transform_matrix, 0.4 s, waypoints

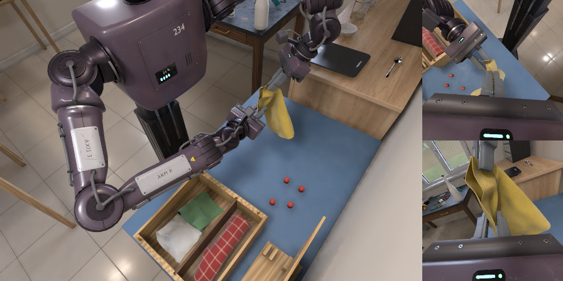R 294 184 264, -16 96 -24, 96 9 -26, 16. L 310 212 351, -35 -43 -83, -77 63 0, 2. Base. Camera 651 -292 901, -48 34 -80, 69 72 -10
right matrix: 0.230 0.960 -0.159 0.294 0.275 0.093 0.957 0.184 0.934 -0.264 -0.243 0.264; gripper: 0.016
left matrix: -0.527 -0.774 -0.351 0.310 -0.643 0.633 -0.431 0.212 0.556 -0.002 -0.831 0.351; gripper: 0.002
base: 0.000 0.000 0.000

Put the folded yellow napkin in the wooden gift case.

right matrix: 0.226 0.960 -0.167 0.295 0.274 0.102 0.956 0.183 0.935 -0.262 -0.240 0.264; gripper: 0.014
left matrix: -0.531 -0.775 -0.343 0.310 -0.647 0.632 -0.426 0.213 0.547 -0.004 -0.837 0.351; gripper: 0.000
base: 0.000 0.000 0.001
